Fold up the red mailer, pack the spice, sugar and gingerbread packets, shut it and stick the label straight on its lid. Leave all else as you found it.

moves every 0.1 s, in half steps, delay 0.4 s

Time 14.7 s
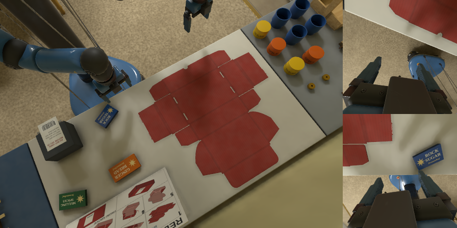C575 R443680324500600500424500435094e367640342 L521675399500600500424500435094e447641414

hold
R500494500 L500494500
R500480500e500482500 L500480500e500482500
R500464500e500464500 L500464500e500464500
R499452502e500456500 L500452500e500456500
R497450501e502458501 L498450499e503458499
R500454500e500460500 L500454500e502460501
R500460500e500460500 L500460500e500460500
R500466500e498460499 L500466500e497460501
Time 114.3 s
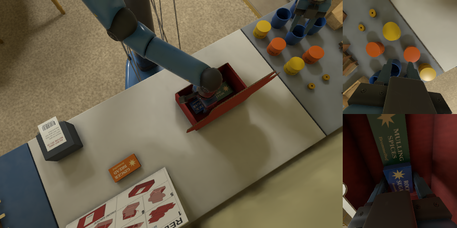C575 R526698317500600500553500415067e459624357 L620667383511598482408517535040e542628423

R498410499
R494398498
R485408493500500500512
R458436475
R430468456
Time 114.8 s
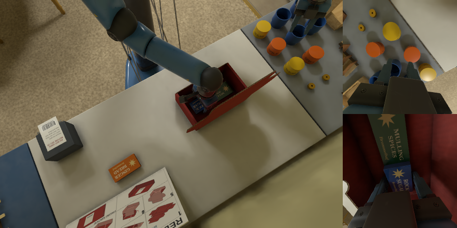C575 R527691317500600500553500415067e457625357 L620667382511598482408516536040e542628423

R414488448
R410494447
R411496445
R413494445
R417496445
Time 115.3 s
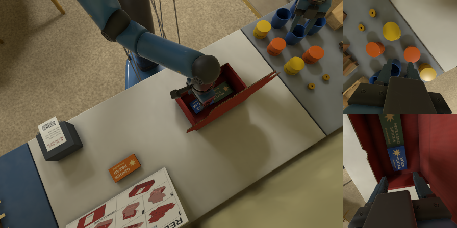C575 R513674309501600500553499415079e450627357 L620667382511598482408516536040e542628423

R418498441
R420500435
R424502430499498502500
R427504427
R432504425
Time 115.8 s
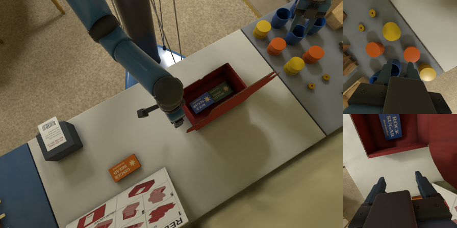C575 R492673295501600500553500415079e442628356 L620667383511598482408517535040e542628423

R433506423
R435506423499498502500
R435506423
R435508423
R434518427498500499500
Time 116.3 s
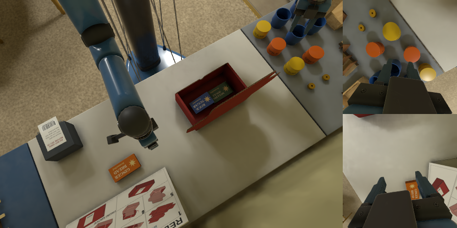C575 R471674275500600500554500416079e440626346 L620667382511598482408517536040e542628423

R437526437
R461518464
R487504487
R500498500
hold
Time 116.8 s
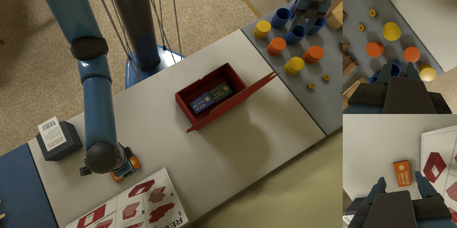C575 R451678253501600501555500416079e437620331 L620667382511598482408517536040e542628423

hold
hold
R501500498
hold
hold
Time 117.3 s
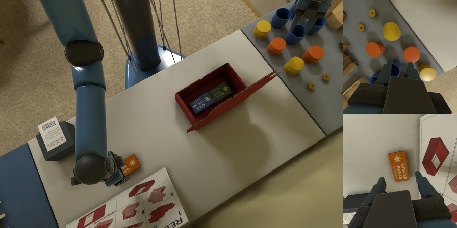C575 R450679251500600500555500416079e436619330 L620667383511598482408517535040e542628423

hold
R502532501
R500564500
R500570500
R500562500
